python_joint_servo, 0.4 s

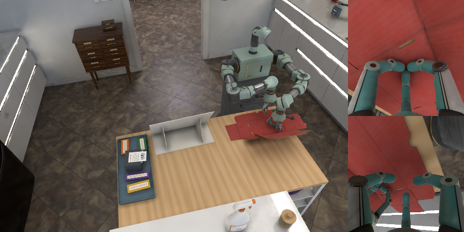R joints 94 19 -82 116 -138 122 118, 440 -30 43, 23 -1 -97, -44 89 -11, 44, tips 0 -33 134, 22 12 131, -28 17 134. L joints 95 2 -94 65 -118 106 26, 563 -34 1, 1 -1 -100, 100 -6 1, 8, tips 0 12 132, 10 -6 132, -10 -6 132. Torso joints 246. Base. Camera 1558 -893 1370, -69 9 -72, 21 97 -8
right.servo_j([1.641, 0.326, -1.438, 2.028, -2.408, 2.133, 2.053])
right.gripper.move(0.044)
right.move_thumb(0.000, -0.033, 0.134)
right.move_index(0.022, 0.012, 0.131)
right.move_middle(-0.028, 0.017, 0.134)
left.servo_j([1.663, 0.038, -1.648, 1.134, -2.053, 1.858, 0.445])
left.gripper.move(0.008)
left.move_thumb(0.000, 0.012, 0.132)
left.move_index(0.010, -0.006, 0.132)
left.move_middle(-0.010, -0.006, 0.132)
torso.move(0.246)
base.move(0.000, 0.000, 0.000)

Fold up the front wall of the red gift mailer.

right.servo_j([1.669, 0.327, -1.428, 1.995, -2.384, 2.139, 2.018])
right.gripper.move(0.049)
right.move_thumb(0.000, -0.032, 0.134)
right.move_index(0.028, 0.017, 0.133)
right.move_middle(-0.029, 0.017, 0.134)
left.servo_j([1.637, 0.035, -1.655, 1.130, -2.059, 1.842, 0.452])
left.gripper.move(0.030)
left.move_thumb(0.000, 0.022, 0.138)
left.move_index(0.019, -0.014, 0.139)
left.move_middle(-0.020, -0.011, 0.138)
